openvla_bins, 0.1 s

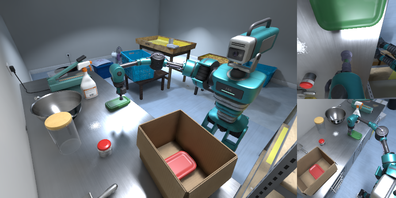R -170 2 877, 1 83 55, 66 -42 62, 40. Camera 583, 1 -83 -55

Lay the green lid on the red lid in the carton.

119 126 145 128 128 129 255
